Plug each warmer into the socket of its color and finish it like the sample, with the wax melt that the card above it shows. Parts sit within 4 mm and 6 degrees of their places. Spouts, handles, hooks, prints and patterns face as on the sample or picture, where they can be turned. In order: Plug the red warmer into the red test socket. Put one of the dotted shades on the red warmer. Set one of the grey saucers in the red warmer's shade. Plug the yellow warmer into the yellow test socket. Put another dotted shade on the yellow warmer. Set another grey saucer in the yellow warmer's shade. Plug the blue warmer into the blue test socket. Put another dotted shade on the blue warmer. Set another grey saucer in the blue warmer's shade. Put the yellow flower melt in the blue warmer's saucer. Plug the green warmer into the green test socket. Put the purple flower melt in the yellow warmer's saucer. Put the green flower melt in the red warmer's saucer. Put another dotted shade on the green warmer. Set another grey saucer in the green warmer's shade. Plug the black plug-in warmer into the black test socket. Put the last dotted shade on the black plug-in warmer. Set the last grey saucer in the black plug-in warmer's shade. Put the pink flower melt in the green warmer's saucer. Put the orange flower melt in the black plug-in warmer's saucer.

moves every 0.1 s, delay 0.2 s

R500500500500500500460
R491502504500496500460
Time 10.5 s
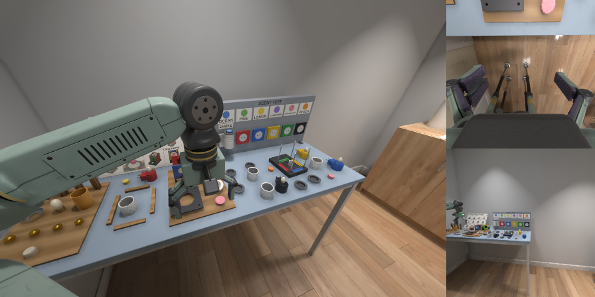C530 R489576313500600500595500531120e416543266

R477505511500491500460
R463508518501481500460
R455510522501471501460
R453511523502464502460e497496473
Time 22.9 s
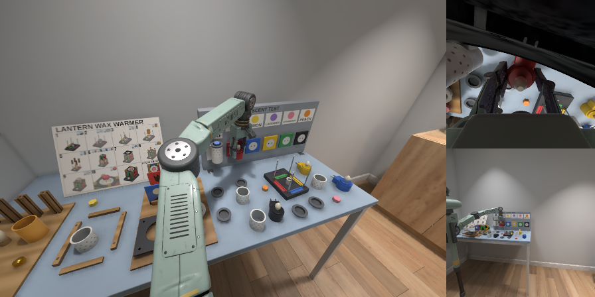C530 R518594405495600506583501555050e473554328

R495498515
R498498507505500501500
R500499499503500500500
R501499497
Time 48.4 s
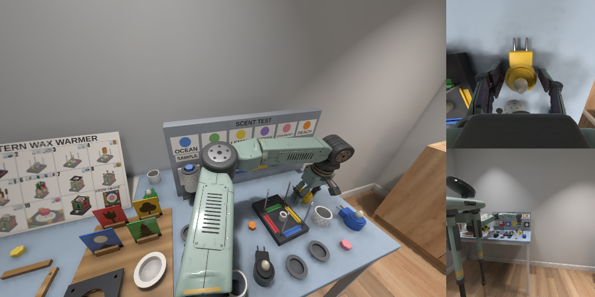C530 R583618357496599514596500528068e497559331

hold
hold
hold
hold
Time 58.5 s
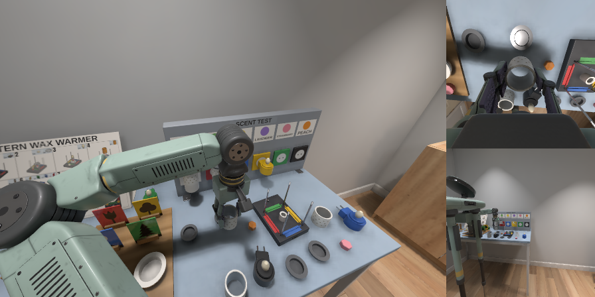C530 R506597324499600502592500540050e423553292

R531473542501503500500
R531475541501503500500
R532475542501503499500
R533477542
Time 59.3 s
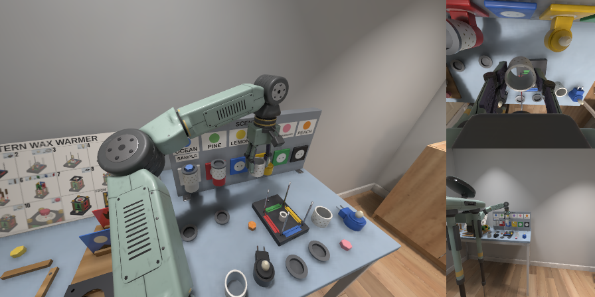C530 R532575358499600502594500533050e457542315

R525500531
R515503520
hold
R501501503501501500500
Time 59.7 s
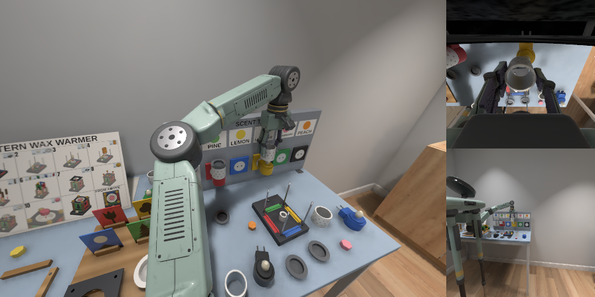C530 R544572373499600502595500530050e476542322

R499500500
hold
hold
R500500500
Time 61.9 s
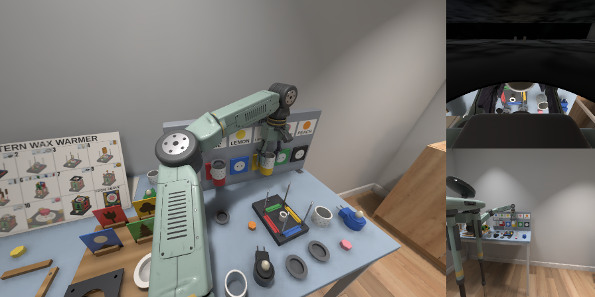C530 R546584376499600503595500530062e475547325

R501498496
R502496489
R499498478
R491504468
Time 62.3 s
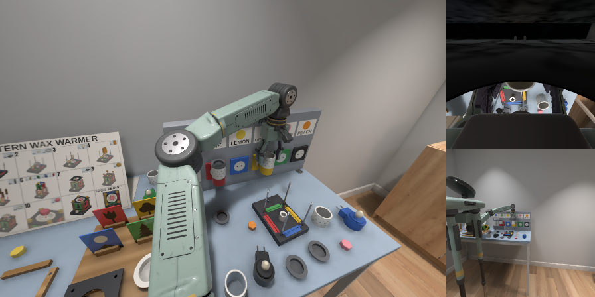C530 R546583375500600503595499530072e474547325

R480511463
R471516463500500500500
R466519466
R463521470500500501500e456506479
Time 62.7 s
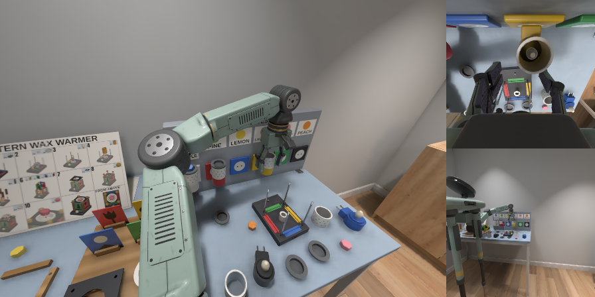C530 R542585363500600504595499530072e465546321

R460523472
R460524473
R459524475
R458525476500499500500
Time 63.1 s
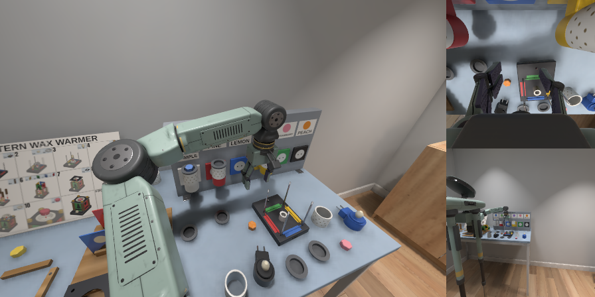C530 R528593351499600505595500530072e447549313

R459524478
R460524480
R465522483
R473517488
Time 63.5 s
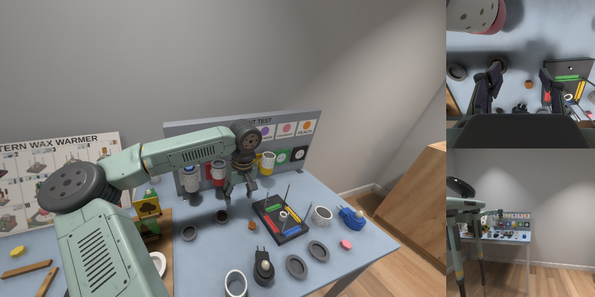C530 R511603341499600506595499531072e430556301

R484510493
R493505497
R498501499
hold
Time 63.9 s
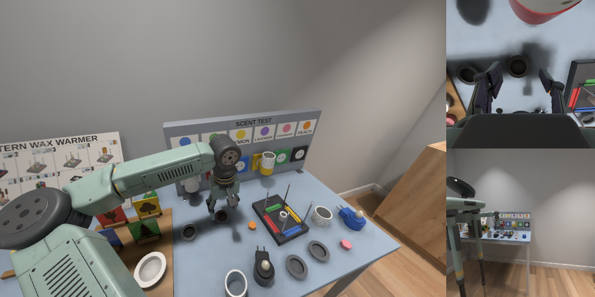C530 R500610335499600505595499530072e420562291

hold
hold
R500511501
R499521501
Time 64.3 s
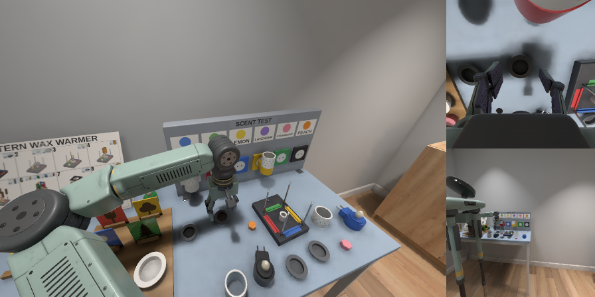C530 R499611335499600505595500530072e420562291

R499521500500500501500
R499514500
hold
R500503500
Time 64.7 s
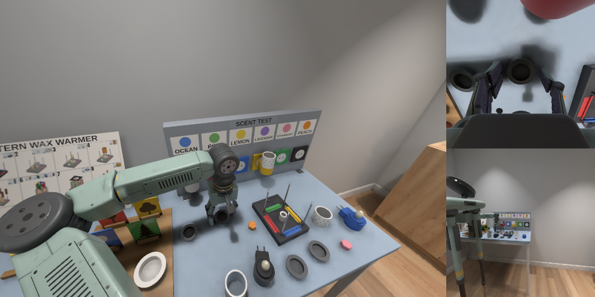C530 R499617335498600505595501530072e420565291

R500500500
hold
R500499500500500500481
R500500500
hold
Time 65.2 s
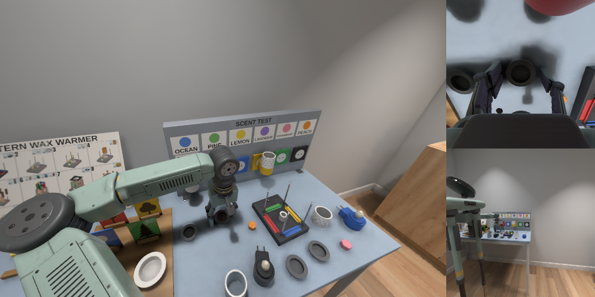C530 R499619335498600505595500531072e419565292

hold
hold
R500500500500500500496
R500498500
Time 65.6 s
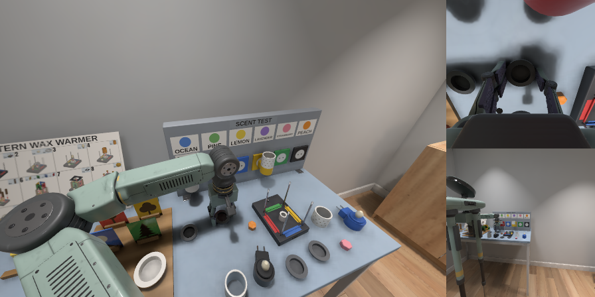C530 R499619335498600505595501531055e420565292

R501490501
R504479502
R512466506
R521457511
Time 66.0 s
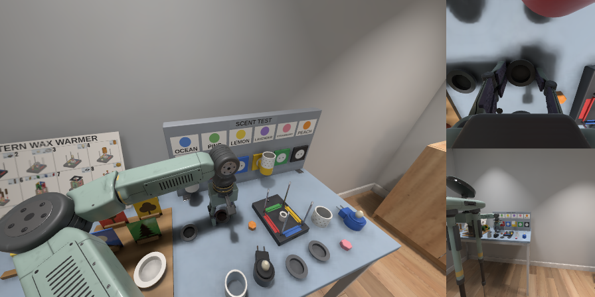C530 R499618335498600505595501531054e420565292

R530455517
R534458521
R535461525
R536462528
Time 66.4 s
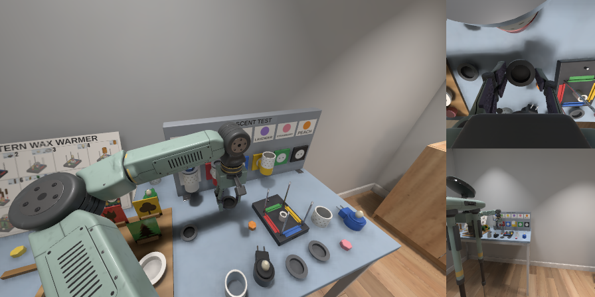C530 R507601340498600505595501531054e428555298

R535465530
R536466532
R536468534
R536471536
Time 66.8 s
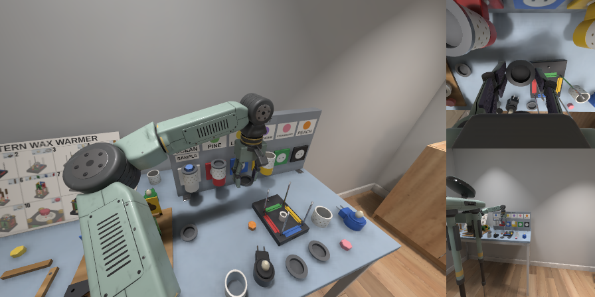C530 R521585351498600504595501530054e444546309

R537478538501499500500
R536486539
R531494534
R523500525
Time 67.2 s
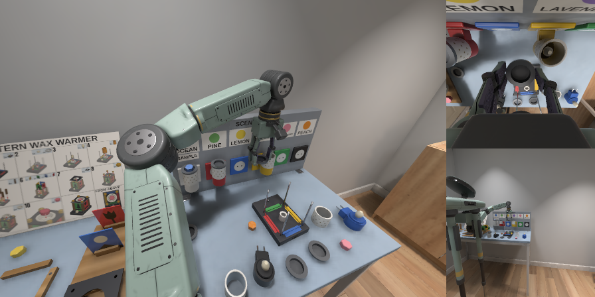C530 R536573365498600504595501531054e464541318

R511502514
hold
hold
hold
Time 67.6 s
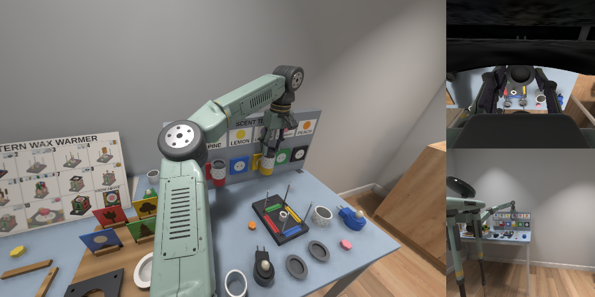C530 R546572375498600504595501531054e479541322

hold
R500506500
R500512500500500499500
R499514500
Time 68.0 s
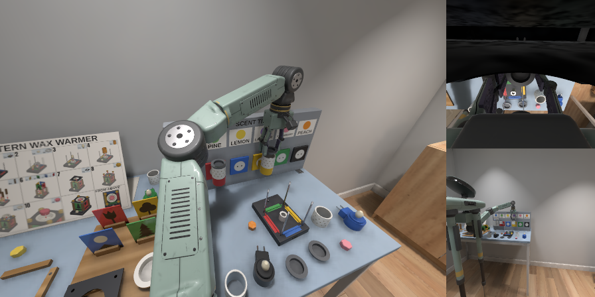C530 R546572376498600505595501531054e478541322

R499511500
R500505500
hold
hold
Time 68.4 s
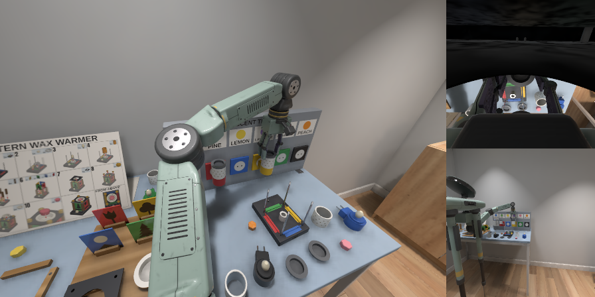C530 R546577376499600505595500531054e476543323

R500501500500500500518
hold
hold
hold
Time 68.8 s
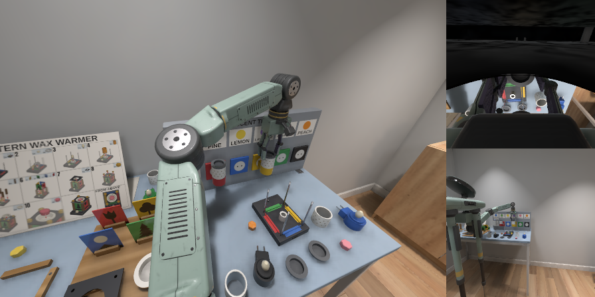C530 R546577376499600505595500531059e476544323

hold
hold
R502495498
R507488495
R517486488
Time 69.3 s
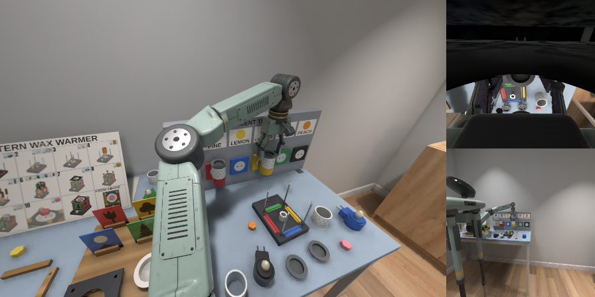C530 R546577376499600505595500531072e476544323

R529490480501501501500
R538498474
R545505470502501501500
R545512469502501500500
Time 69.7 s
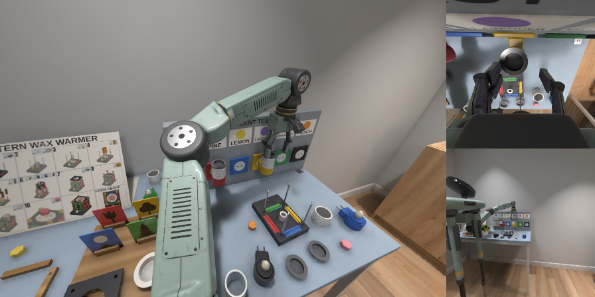C530 R552573371498600505595500531072e481541323

R544516470502501500500
R544518471501501500500
R544520471501501500500
R543521472502501500500
